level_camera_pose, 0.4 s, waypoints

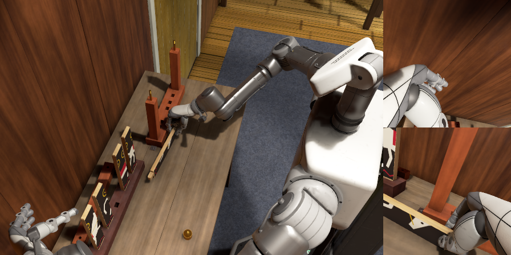R -70 1263 1004, -21 96 -20, -94 -14 31, 0, tips 17 40 135, 17 66 136, 7 48 76, -11 43 67. L -326 817 418, 25 40 88, 95 -29 -13, 104, tips 9 10 133, 25 -112 135, 7 -113 135, -11 -113 131. Base. Camera 1305, 0 78 63, 100 0 0
R483816501479596480406486531000t500500500i500500500m500500500r500500500 L419704355525540588595471487104t500500500i500500500m500500500r500500500 B500500500

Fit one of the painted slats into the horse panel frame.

R483815501479596479406486532001t502508498i501491498m500500497r500501496 L418704354525540588595471487104
